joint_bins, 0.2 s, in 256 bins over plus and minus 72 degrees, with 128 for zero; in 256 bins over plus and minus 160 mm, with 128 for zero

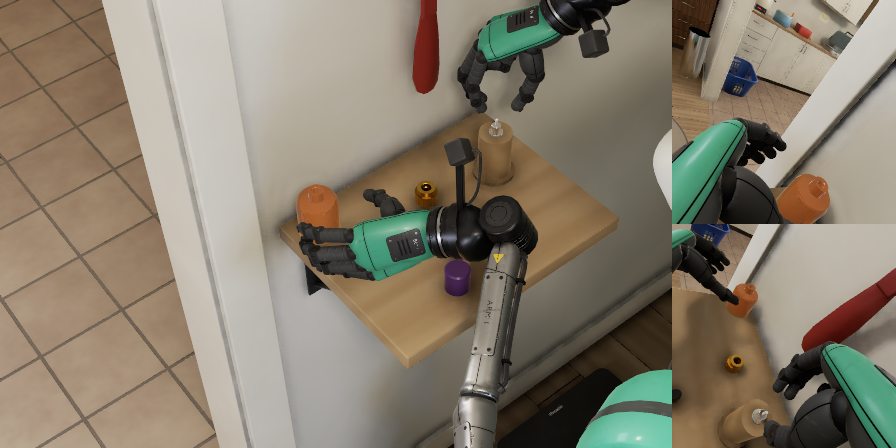R joints 61 78 -45 119 81 -62 9, 484 -278 128, 5 3 -100, 87 49 6, 29, tips 15 25 124, 24 69 126, 6 70 125, -10 40 66, -21 39 59. L joints 44 4 -61 97 -36 -95 148, 568 -46 78, 87 -29 -40, -31 -95 1, 82, tips 15 2 124, 21 -95 125, 4 -95 125, -12 -96 122, -28 -97 106. Torso joints 228. Camera -20 659 1083, 43 -51 -74, -80 -59 -6

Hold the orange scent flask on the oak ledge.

128 128 128 128 128 128 128 70 128 130 128 128 126 128 128 127 128 128 128 128 128 128 128 128 128 128 126 128 129 129 194 128 123 128 128 132 128 128 132 128 128 132 128 128 131 130 128
